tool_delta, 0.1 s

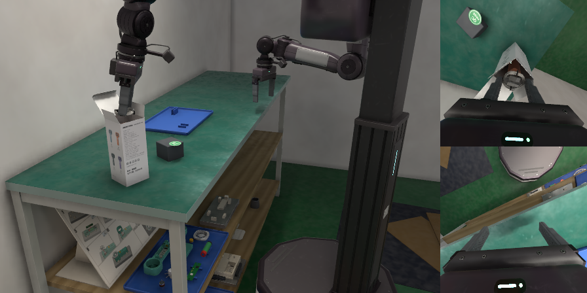R 180 412 1572, 0 100 0, -62 0 -79, 110. L -237 273 938, -21 98 -1, 4 0 -100, 50. Base. Camera 473, 0 38 93, 100 0 0

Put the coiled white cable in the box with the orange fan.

R500500500 L503500512500500500515 B500500500
